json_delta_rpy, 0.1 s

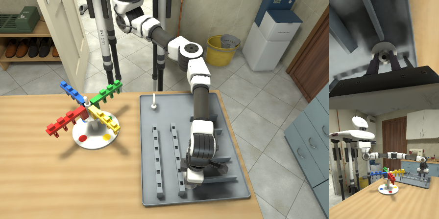R 885 195 24, 1 -1 -100, 99 -16 1, 28. Base. Camera 1158 36 761, -62 11 -78, 10 99 5

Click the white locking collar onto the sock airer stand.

{"arm": {"position": {"x": -0.8, "y": 1.2, "z": 2.5}, "grip": 0.00}}
